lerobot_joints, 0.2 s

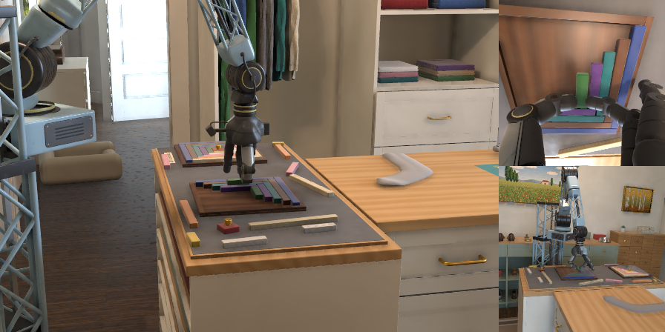R joints 52 37 13 122 -15 23 -76, 475 -344 55, 2 3 -100, 66 75 4, 12, tips 0 -19 158, 30 105 171, 0 16 160, -30 105 171. Torso joints 598. Base. Camera -916 -1480 575, 75 60 -26, 63 -78 0
{"j1.pos": 51.7, "j2.pos": 36.6, "j3.pos": 13.0, "j4.pos": 122.2, "j5.pos": -14.8, "j6.pos": 22.9, "j7.pos": -76.5, "grip.pos": 8, "thumb_x.pos": 0.0, "thumb_y.pos": -19.4, "thumb_z.pos": 157.9, "index_x.pos": 30.3, "index_y.pos": 105.4, "index_z.pos": 171.2, "middle_x.pos": 0.0, "middle_y.pos": 15.9, "middle_z.pos": 160.2, "ring_x.pos": -30.3, "ring_y.pos": 105.2, "ring_z.pos": 171.3, "t1.pos": 598.3, "forward.pos": 0.0, "left.pos": 0.0, "turn_left.pos": 0.0}

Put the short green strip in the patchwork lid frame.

{"j1.pos": 50.9, "j2.pos": 38.1, "j3.pos": 12.3, "j4.pos": 122.1, "j5.pos": -15.3, "j6.pos": 21.4, "j7.pos": -75.9, "grip.pos": 0, "thumb_x.pos": 0.0, "thumb_y.pos": -16.3, "thumb_z.pos": 156.3, "index_x.pos": 30.3, "index_y.pos": 105.3, "index_z.pos": 171.3, "middle_x.pos": 0.0, "middle_y.pos": 11.1, "middle_z.pos": 158.2, "ring_x.pos": -30.3, "ring_y.pos": 105.2, "ring_z.pos": 171.4, "t1.pos": 598.3, "forward.pos": 0.0, "left.pos": 0.0, "turn_left.pos": 0.0}
